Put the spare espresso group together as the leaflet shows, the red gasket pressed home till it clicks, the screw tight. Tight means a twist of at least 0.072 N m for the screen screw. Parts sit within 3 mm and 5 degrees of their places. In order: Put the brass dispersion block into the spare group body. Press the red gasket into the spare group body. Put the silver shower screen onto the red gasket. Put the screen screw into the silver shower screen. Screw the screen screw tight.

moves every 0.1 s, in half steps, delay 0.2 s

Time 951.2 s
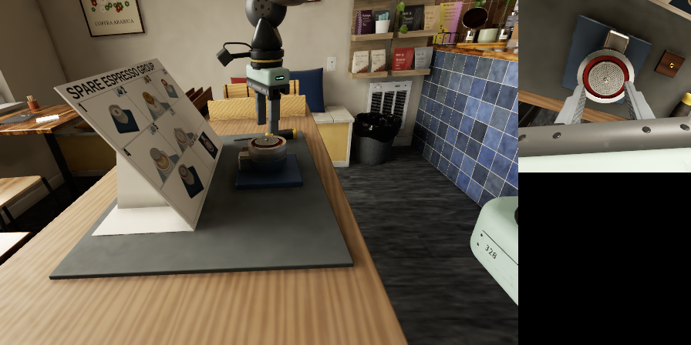C528 R502550397493600505454492588050e585452373

R509476493515476512500
R509476493513478511500
R509476493512480508500
R508478494511482506500
R508480494509486505500
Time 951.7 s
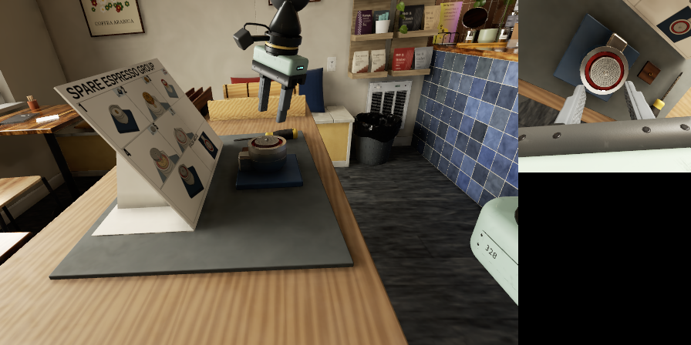C528 R505543396480597516437475573050e594444364

R506482494505492504500
R506486494504496501500
R503492497
hold
hold
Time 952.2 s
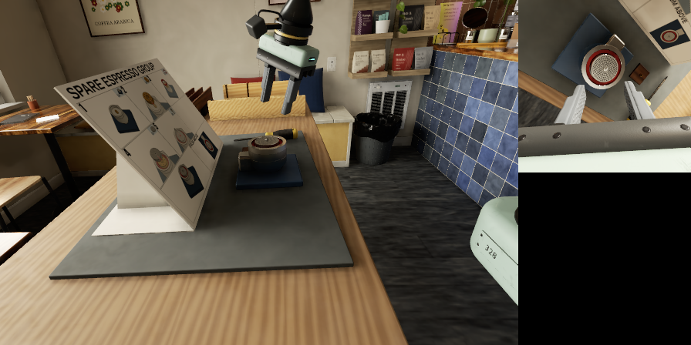C528 R506538394476595520432469567050e597441359

hold
hold
hold
hold
hold
